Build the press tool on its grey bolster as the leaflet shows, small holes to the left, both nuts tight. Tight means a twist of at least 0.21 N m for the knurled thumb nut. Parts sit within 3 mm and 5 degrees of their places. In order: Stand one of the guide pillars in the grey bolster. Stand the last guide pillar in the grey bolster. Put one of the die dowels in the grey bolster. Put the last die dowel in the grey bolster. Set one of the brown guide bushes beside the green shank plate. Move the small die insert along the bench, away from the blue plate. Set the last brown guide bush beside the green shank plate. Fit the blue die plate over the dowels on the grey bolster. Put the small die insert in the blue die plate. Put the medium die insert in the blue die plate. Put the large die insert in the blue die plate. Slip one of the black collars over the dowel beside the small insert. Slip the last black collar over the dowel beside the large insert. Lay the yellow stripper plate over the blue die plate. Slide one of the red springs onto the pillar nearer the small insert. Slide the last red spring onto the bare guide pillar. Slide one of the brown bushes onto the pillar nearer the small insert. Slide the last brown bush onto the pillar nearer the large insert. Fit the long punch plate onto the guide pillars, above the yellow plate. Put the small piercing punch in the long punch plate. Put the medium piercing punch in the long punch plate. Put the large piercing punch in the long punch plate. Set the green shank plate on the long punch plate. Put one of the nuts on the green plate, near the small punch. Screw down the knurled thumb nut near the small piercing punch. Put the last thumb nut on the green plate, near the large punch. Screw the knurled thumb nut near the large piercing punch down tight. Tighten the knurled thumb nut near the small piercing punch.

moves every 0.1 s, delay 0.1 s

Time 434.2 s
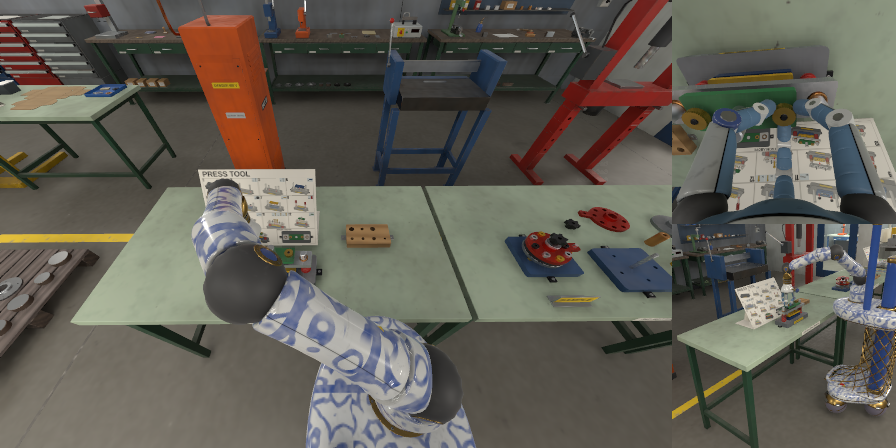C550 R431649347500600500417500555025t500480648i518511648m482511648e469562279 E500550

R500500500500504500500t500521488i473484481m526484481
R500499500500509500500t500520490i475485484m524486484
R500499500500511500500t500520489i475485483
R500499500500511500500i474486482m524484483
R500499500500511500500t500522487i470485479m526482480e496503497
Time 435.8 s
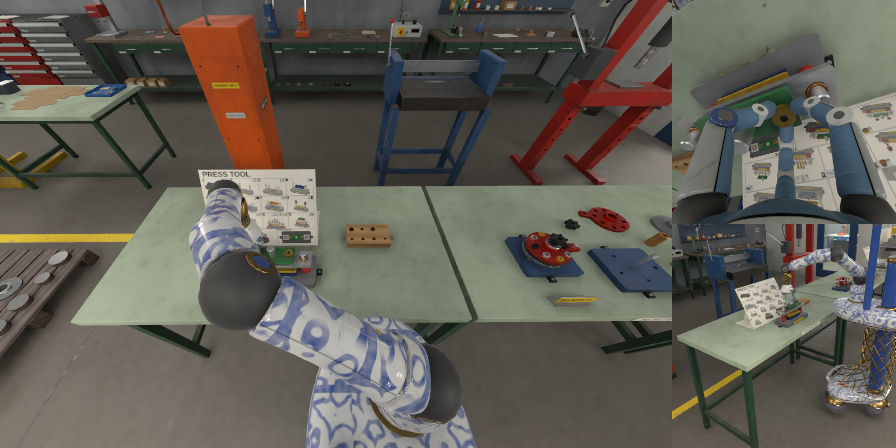C550 R431650347500600500438500578021t500481645i517506645m486512645e467564278 E500550

hold
R500498500500504500500t501522487i468492480m522475480
R501498500500507500500
R501498500500508500500
R501498500500508500500
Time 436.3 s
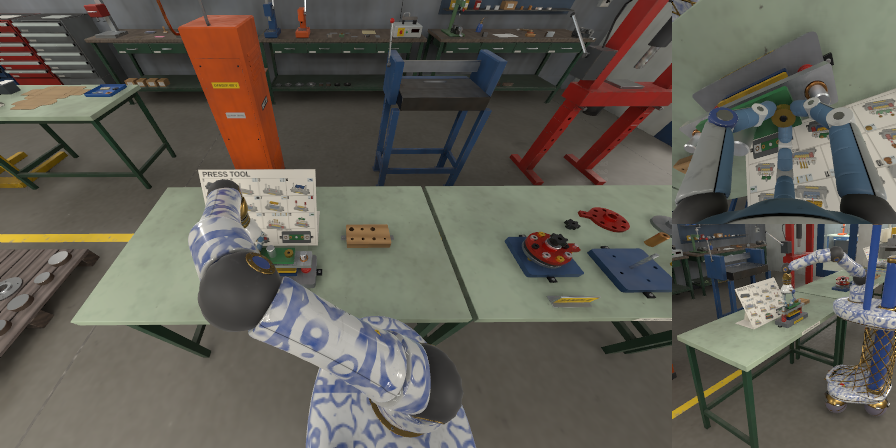C550 R431650347500600500442500581021t500481645i516507645m484511645e467564277 E500550

R501498500500508500500
R501498500500508501500t501522487i468492480m523474479
hold
R501498500500502500500
hold
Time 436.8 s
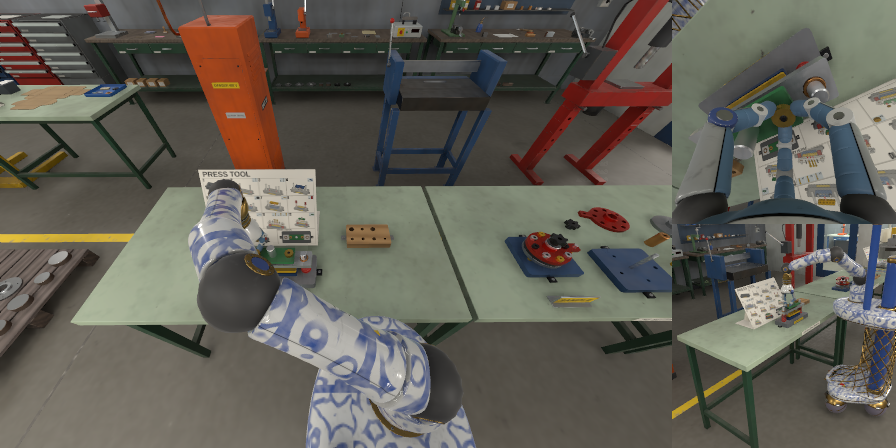C550 R431650347500600500452500588021t500481645i516508645m484511645e467564277 E500550

hold
R501498500500504500500
R501498500500508500500t501523487i468493480m522474479
R501498500500510500500
R501498500500509500500e497504497
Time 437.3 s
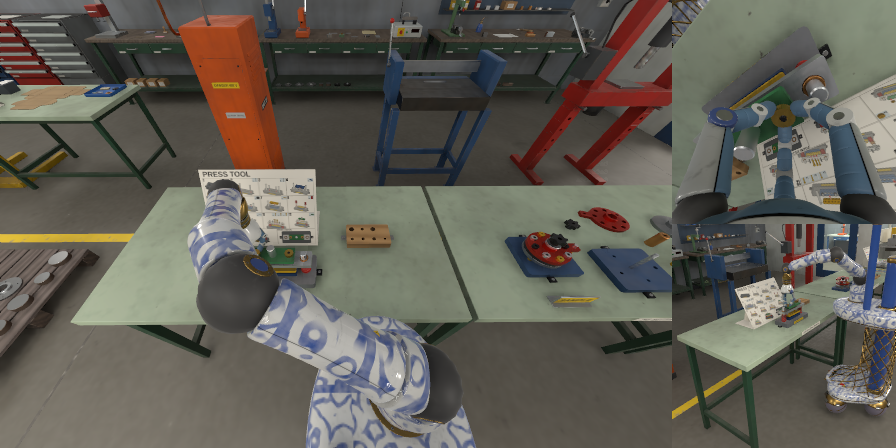C550 R431650347500600500458500591021t500481645i516508645m484510645e467565277 E500550

R501498500500509500500
R501498499500509500500
hold
R501498500500503500500
hold
